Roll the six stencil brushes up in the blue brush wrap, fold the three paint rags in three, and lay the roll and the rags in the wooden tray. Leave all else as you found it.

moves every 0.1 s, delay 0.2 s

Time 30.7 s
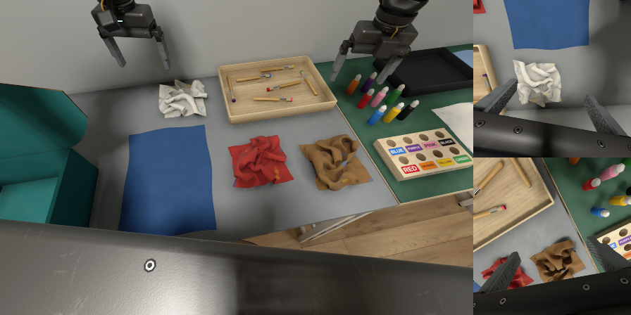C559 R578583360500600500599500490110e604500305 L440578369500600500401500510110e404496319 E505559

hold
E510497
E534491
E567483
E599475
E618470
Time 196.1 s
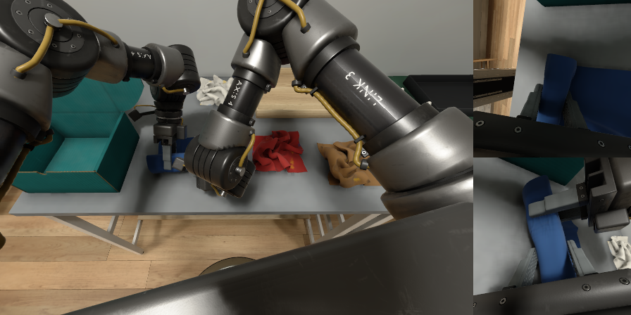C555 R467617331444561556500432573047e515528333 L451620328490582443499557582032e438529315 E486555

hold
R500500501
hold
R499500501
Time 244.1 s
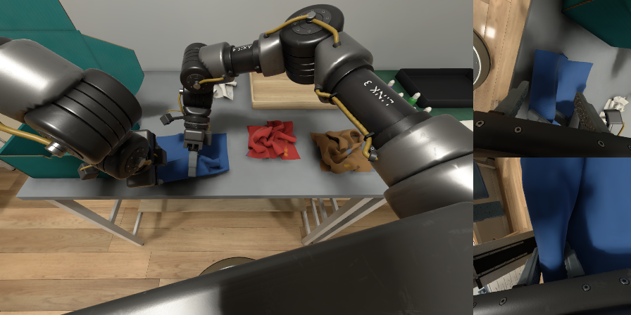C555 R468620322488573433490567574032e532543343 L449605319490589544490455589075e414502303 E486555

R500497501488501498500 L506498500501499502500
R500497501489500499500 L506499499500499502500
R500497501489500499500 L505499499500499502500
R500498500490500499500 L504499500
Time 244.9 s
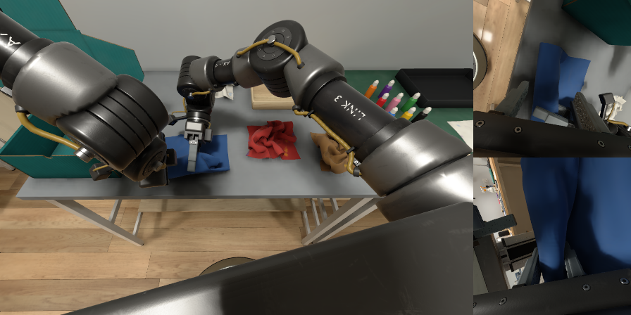C555 R468618323490550414494586551032e520548338 L453604319485588545489453588075e425500303 E486555

R500499500497500500500 L501499499e510493497
R500499500498500500500 Le505496498
hold
hold
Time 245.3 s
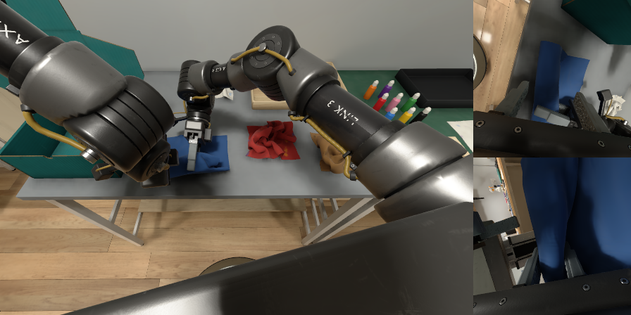C555 R468618323490546412494588547032e518549337 L454604319484588545490453588075e428497302 E486555

L500500500
hold
hold
hold
hold
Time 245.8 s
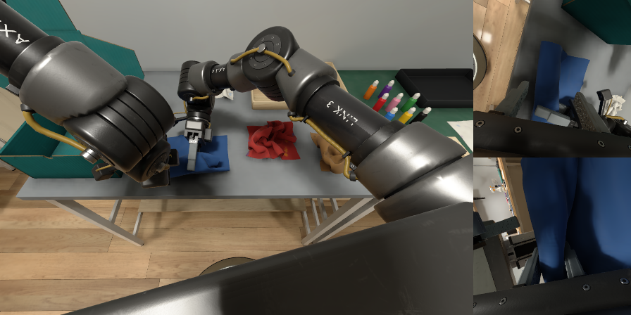C555 R468617323490546412494588547032e518549337 L454604319484588545490453588075e428497302 E486555

hold
hold
L501501500500499500497
L503506503499497500496
L505512506497496500497
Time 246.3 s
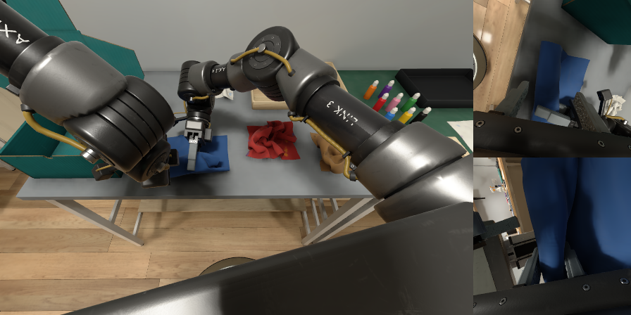C555 R468617323490546412494588547032e518549337 L454604319484588545490453588075e428497302 E486555

R500500500 L507517508496495499500
L506519509497495499500
L504520509498496499500
L502518508498498500500
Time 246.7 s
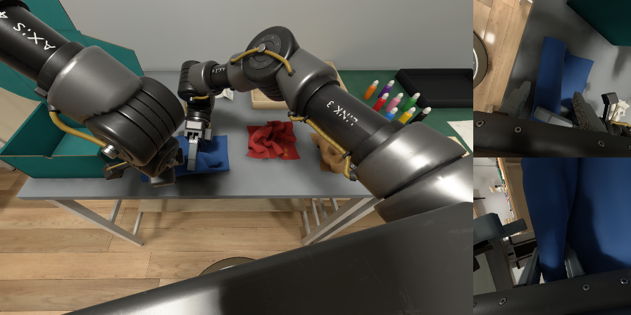C555 R468617323490546412494588547032e518549337 L456609322482590541484457589069e430503306 E486555

L500516508
L499515507
L499513505500500499500
L499510504
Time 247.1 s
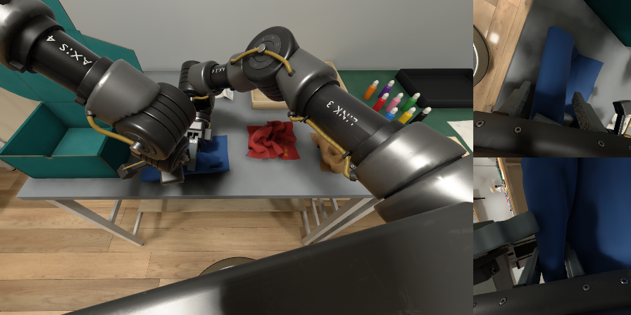C555 R468618323490546412494588547032e518549337 L456616325481591538482459589069e429510309 E486555

L499508503e500505502
L500506503
L500503502
hold
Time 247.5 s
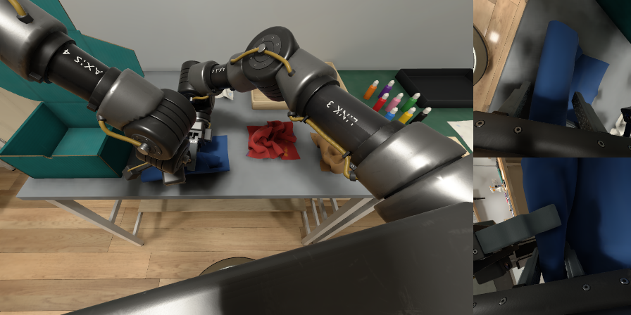C555 R468618323490546412494588547032e518549337 L456621327482591538481459589069e429513310 E486555

hold
hold
L500499500499500500497
L500500500499500500496
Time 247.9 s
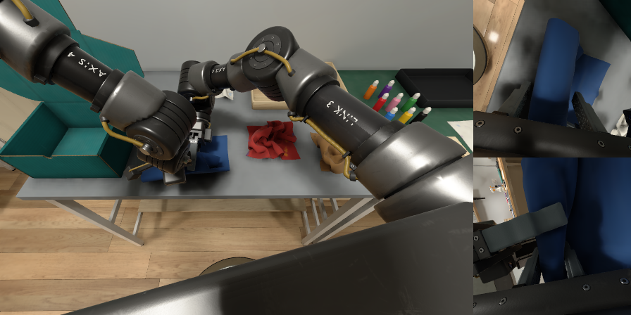C555 R468617323490546412494588547032e518549337 L456621327482591538481459589069e429513310 E486555

L500500500
L500500499500500500497
hold
L500500500500500500497
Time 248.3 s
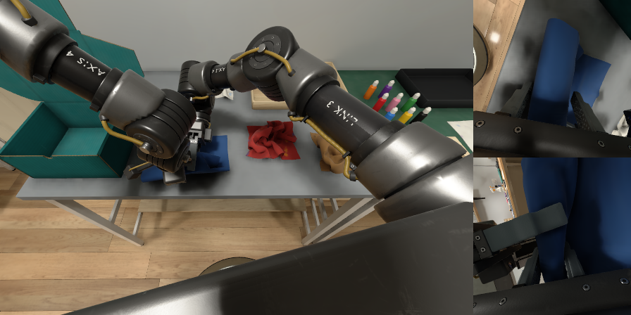C555 R468617323490546412494588547032e518549337 L456621327482591537481460590063e429513310 E486555

L500500500
L500500500500500500497
hold
L501499500501500500497
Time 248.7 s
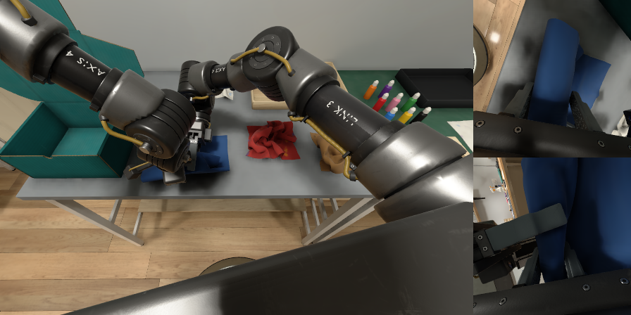C555 R468617323490546412494588547032e518549337 L456621327482591537481460590057e429513310 E486555

hold
L500500500500500500497
hold
L500500500500500500497
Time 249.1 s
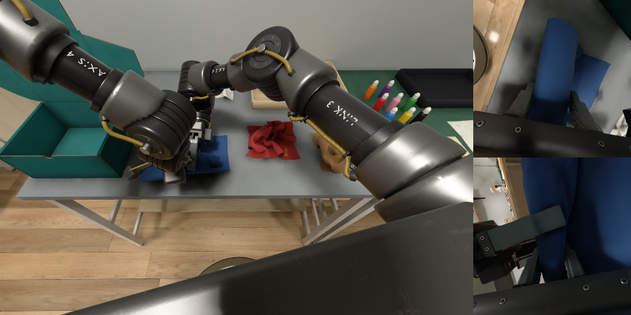C555 R468617323490546412494588547032e518549337 L456621327482591538481459589052e429513310 E486555

hold
hold
hold
hold
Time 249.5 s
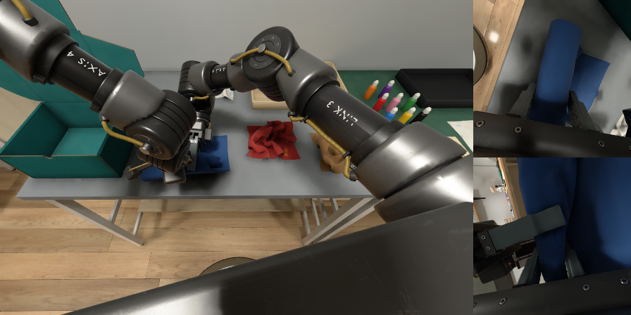C555 R468617323490546412494588546032e518549337 L456621327482591538481459589050e429513310 E486555

hold
hold
L500501500
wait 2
L500501500
hold
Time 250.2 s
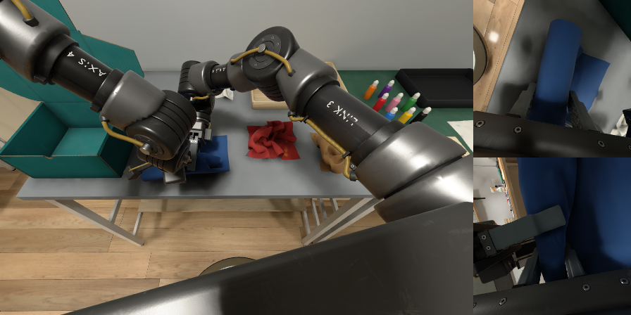C555 R468617323490546412494588546032e518549337 L456621327482591538481459589050e429513310 E486555

hold
L500502500
hold
hold
hold
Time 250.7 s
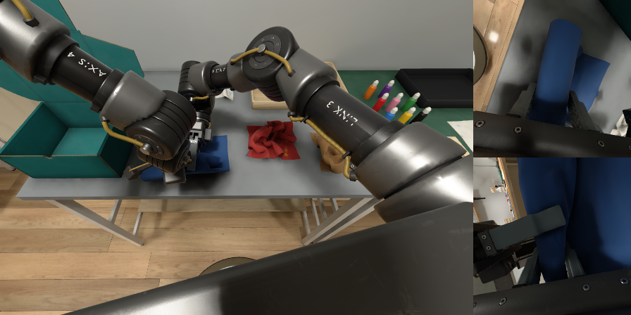C555 R468618323490546412494588546032e518549337 L456621327482591538481459589050e429513310 E486555

L500502500
hold
hold
hold
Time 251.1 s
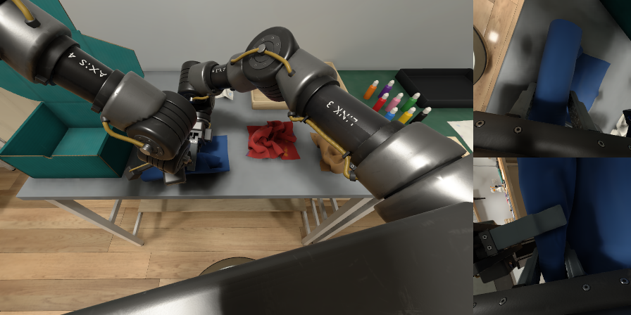C555 R468618323490546412495588547032e518549337 L456621328482591538481459589050e429513310 E486555

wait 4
R500499500500500500515
hold
hold
L500501500499500500497
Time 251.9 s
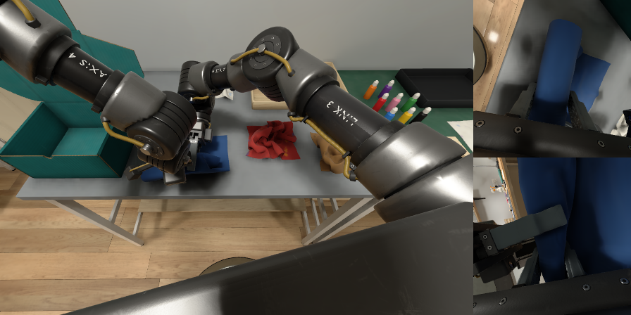C555 R468617323490546412495588546037e518549337 L456621327482591538481459589049e429513310 E486555

L500500500
hold
L500500500500500500508
L500500500500500500497
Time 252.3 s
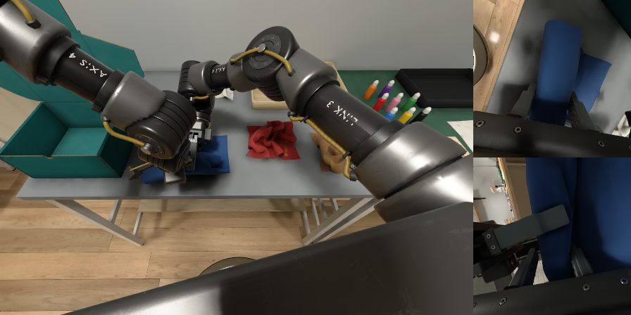C555 R468617323490546412495588546047e518549337 L456622328482591537481460589046e429514311 E486555

R500499501
R500497505 L500500500500500500497
R499494510
R499491516e496495498 L500500500500500500497
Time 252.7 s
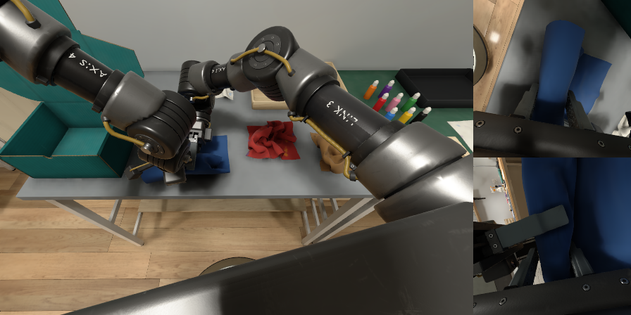C555 R468617324490546412495588546047e518549337 L456622328482591537481460589041e429514311 E486555

R498489520e496496497
R498488522500500500497e496498498 L500500500500500500497
R498488522500500500490e498500499
R499489521e501502501 L500500500500500500497
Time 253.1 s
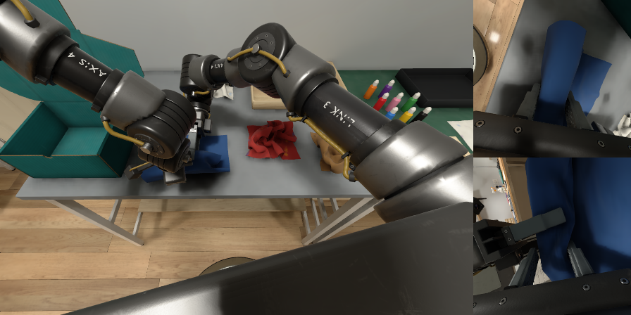C555 R467613331490546412495588547047e516547336 L456621328482591537481460589036e429513310 E486555

R500492516500500500504
L501500500500500500497
hold
L500500499500500500497
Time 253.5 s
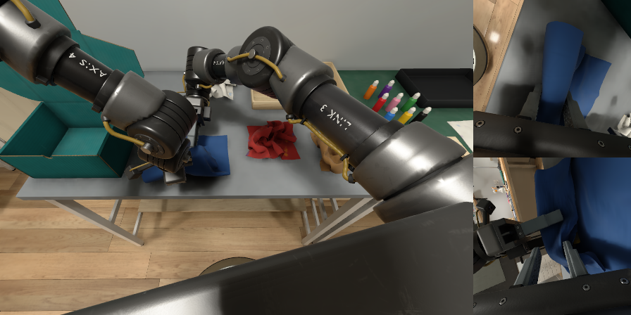C555 R467610338490546412495588547038e515548336 L456622328482591537481460589030e429514310 E486555

hold
L500500500500500500497
hold
L500500500500500500497
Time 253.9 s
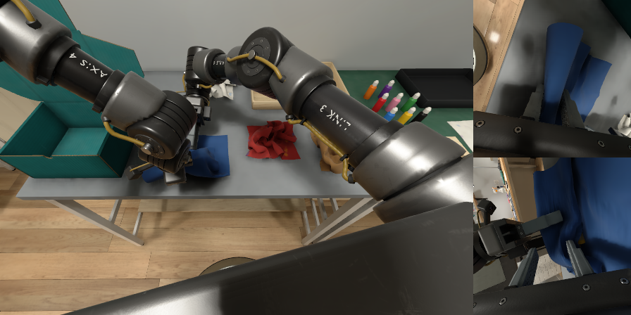C555 R467610337490546412495588546047e515548336 L456622328482591537481459589024e429514311 E486555

hold
L500499500500500500497
hold
L500500500500500500497
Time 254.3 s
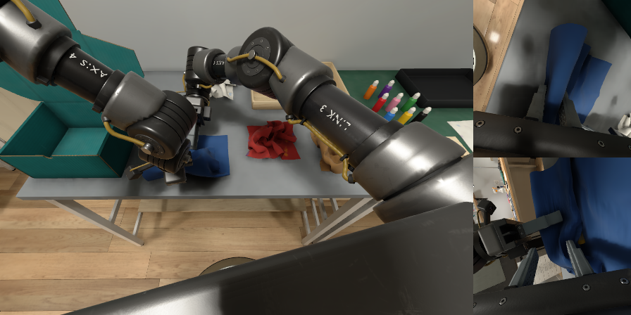C555 R467610337490546412495588546047e515548336 L456622328482591537481460589018e429514311 E486555

hold
hold
R499502496
R498504491
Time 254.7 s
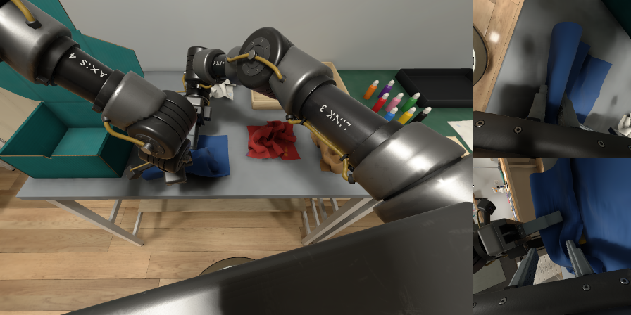C555 R467610337490546412495588547047e515548336 L456622328482591537481460589017e429514311 E486555

R498505489e506497504
R498505490e507498504
R499504492
R499503494
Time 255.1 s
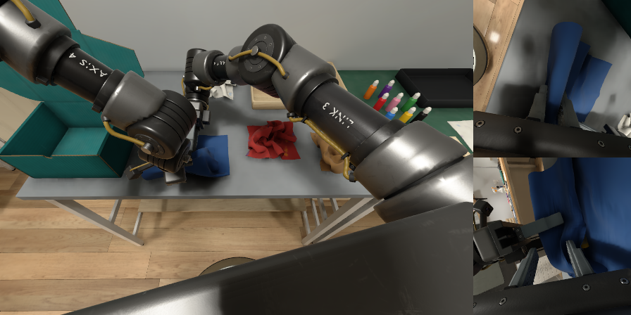C555 R466611334490546412495588547047e517547337 L456621328482591537481460589017e429513311 E486555

R499501497
hold
hold
R500500500
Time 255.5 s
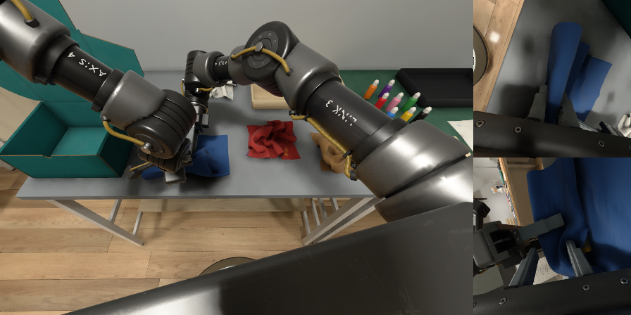C555 R466612332490546412495588547047e518547337 L456621328482591537481460589017e429513310 E486555

hold
R500501498
R501502496
R501502495
R502502495
R501502496
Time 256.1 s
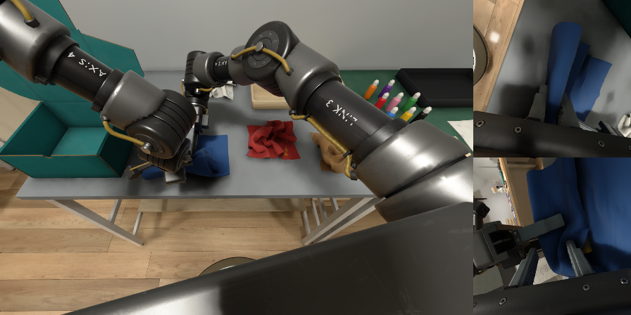C555 R466613331490546412495588547047e518547337 L456621328482591537481460589017e429513310 E486555

hold
hold
hold
R500503501500500500495
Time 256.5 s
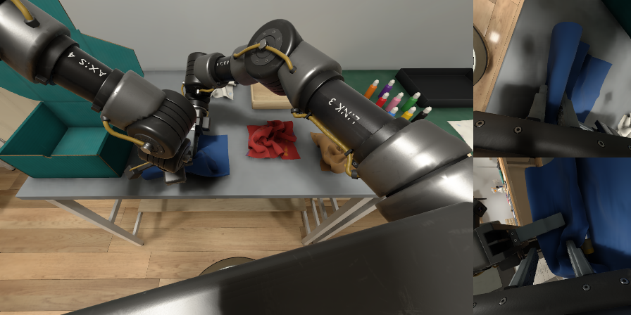C555 R466613330490546412495588547047e519546338 L456621328482591537481460589017e429513310 E486555

R500506503
R500508504500500500495
R499508504
R500505503500500500495
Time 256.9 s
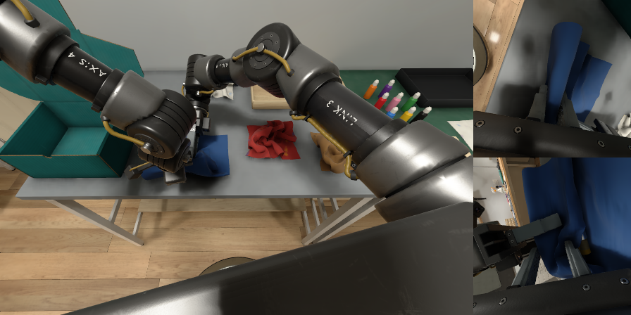C555 R466615331490546412494588546038e518548337 L456621328482591537481460589017e429513310 E486555

R500504502 L500500500
R500503501501500500495
hold
R500500500500500500495
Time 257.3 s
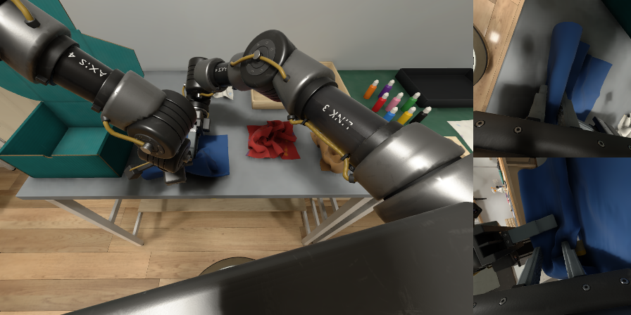C555 R466616332490546412495588546027e517550337 L456621328482591537481460589017e429514310 E486555

hold
R500500500500500500495
L500500500500500500533
R500500500500500500495
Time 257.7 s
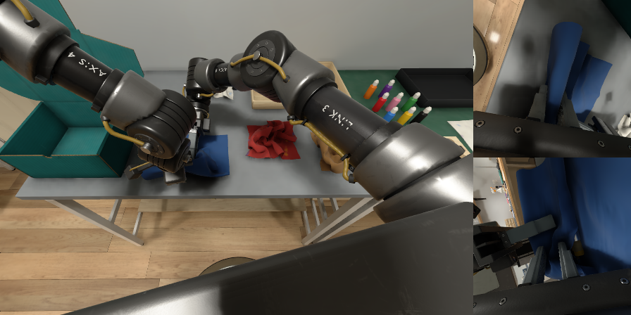C555 R466616332490546412495588546017e517550337 L456621328482591537481460589017e429513310 E486555

hold
R500500500500500500497
hold
R500500499500500500497
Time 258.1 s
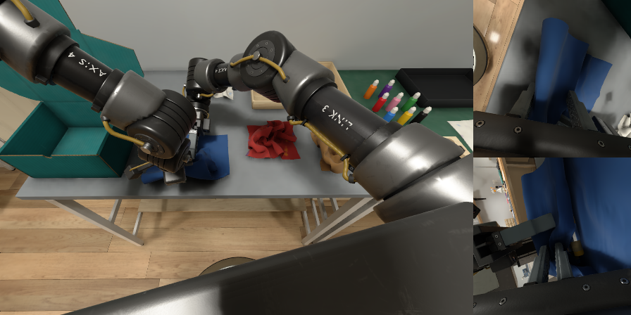C555 R466616332490546412495588546008e517550337 L456621328482591537481460589050e429513310 E486555

hold
R500499500500500500497
hold
R500500500
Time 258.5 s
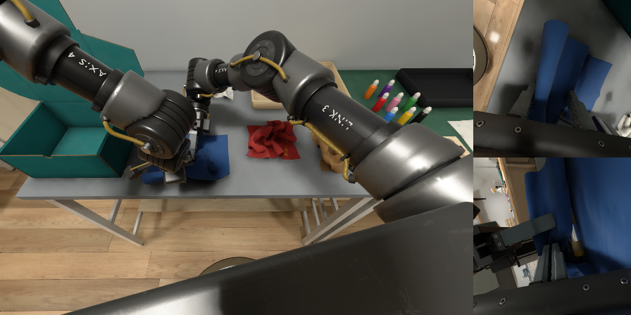C555 R466616332490546412495588546002e517550337 L456621328482591537481460589050e429513310 E486555

R500500500500500500505
hold
R500500500
hold
hold
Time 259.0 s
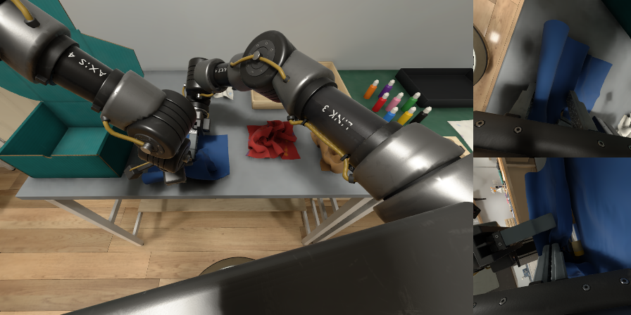C555 R466616332490546412495588546002e517550337 L456621328482591537481460589050e429513310 E486555

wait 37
L500498499
L501494498
L502489496
L504483493
L504477491
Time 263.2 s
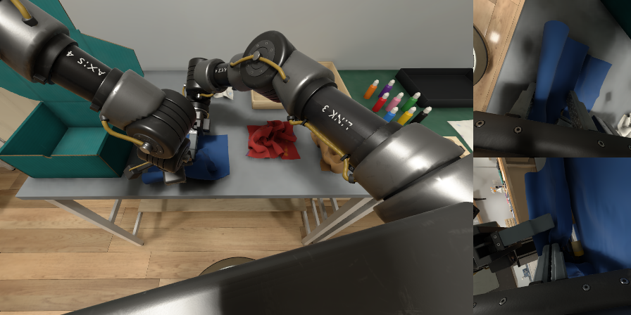C555 R466616332490546412495588546002e517550337 L456620327482591537481460590050e429512310 E486555

L501472490500501500500
L495471493499502499500
L484477500497504497500e462480485
L476484506496506495500e446489485
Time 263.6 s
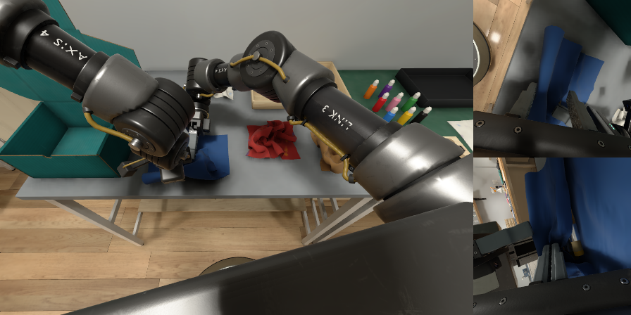C555 R466616332490546412495588546002e517550337 L457611324482591538482459590050e427503305 E486555

L473491509496506495500e444497485
L475493509497506495500
L480494508497505496500
L484494506498504497500
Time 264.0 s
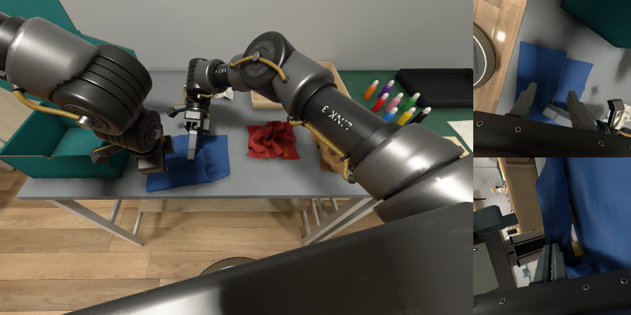C555 R466617332490546412495588546002e517550337 L448605326490594534486465593050e406500299 E486555

L487496504498503498500
L490497503
L495498502499501499500
hold
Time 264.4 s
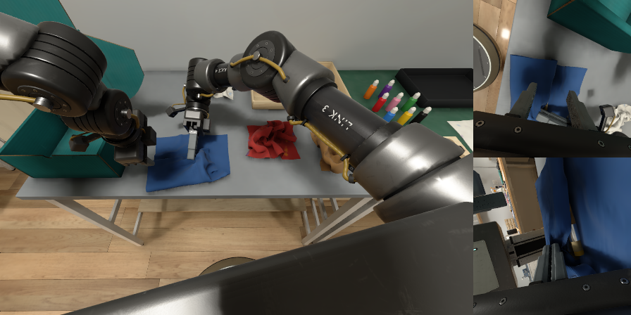C555 R466616332490546412495588546002e517550337 L442603328496595531490468594050e395501295 E486555

hold
R500499500501500501500
R500495500502501501500
R499489500504502501500
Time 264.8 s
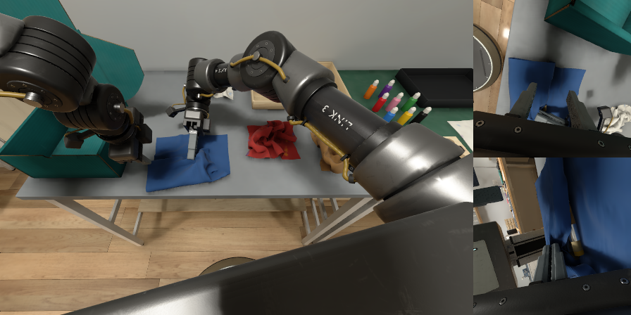C555 R466617332490546412495588546002e517550337 L441602329497595531490469595050e394502295 E486555

R499482499507502501500
R500478499509502502500
R500476499511503503500
R500476498511503503500
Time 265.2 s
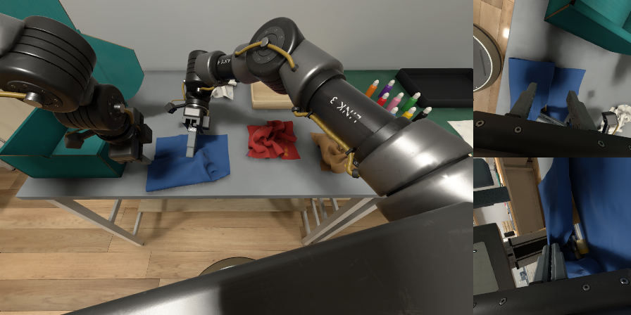C555 R466612331487552415494585553002e522541339 L441602329497595531490469595050e394502295 E486555

R500477495513502503500
R500478492515502503500
R500480490517502504500
R500481489516502504500
